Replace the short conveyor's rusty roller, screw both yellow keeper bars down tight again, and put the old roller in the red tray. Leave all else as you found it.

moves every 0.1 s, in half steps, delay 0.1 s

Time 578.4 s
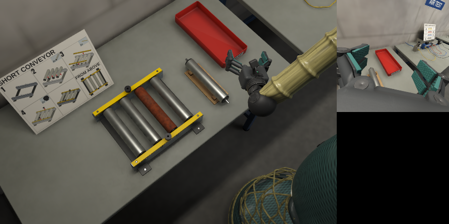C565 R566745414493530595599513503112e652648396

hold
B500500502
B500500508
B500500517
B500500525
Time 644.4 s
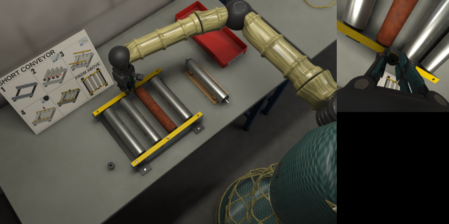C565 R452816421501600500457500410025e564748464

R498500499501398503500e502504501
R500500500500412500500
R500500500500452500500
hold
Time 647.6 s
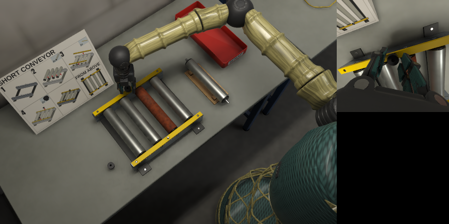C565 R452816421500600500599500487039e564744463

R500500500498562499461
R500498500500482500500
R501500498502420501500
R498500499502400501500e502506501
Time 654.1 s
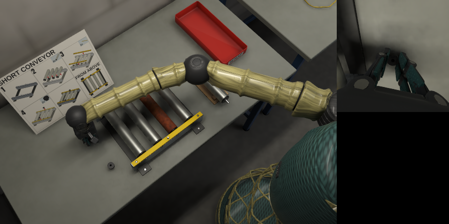C565 R413836369500600500408500460025e524764412

R500498500
R500498500
hold
hold
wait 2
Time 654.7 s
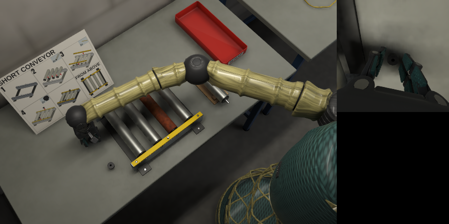C565 R413836369500600500408500460045e524764412

R500488500
R500474500500502500500e501496503
R501454498501512506500
R500436500502522511500
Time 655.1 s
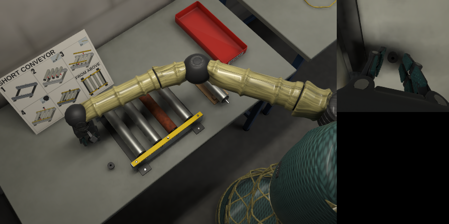C565 R413831369498600500407498463045e525763414

R501412503502532518500
R506402509500542524500
R520408528498550528500
R537426552496554531500
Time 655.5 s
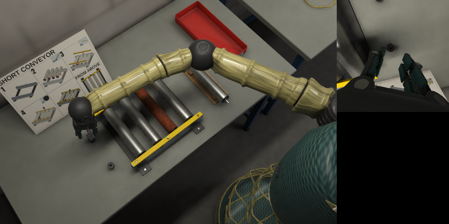C565 R414811372481598504402481493045e531752427

R551452571491552530500e576486608
R558474581488546528500e585504609
R562490583482542519500
R563494585474540514500
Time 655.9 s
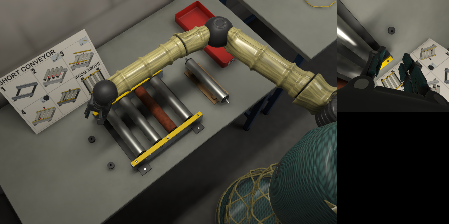C565 R426803388463593506412463530045e549750450

R566504584468538505500e592532585
R564502587461536500500
R562504583458534493500
R559502580458532491500
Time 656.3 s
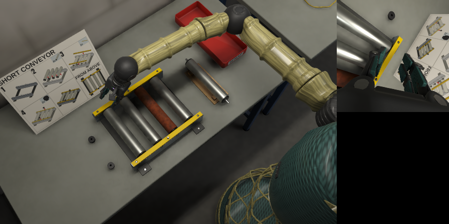C565 R440804407462592492426474562045e569756467

R553502568462528488500e570528543
R543504554467522487500e555528530
R528504536475514490500
R517504521485508494500
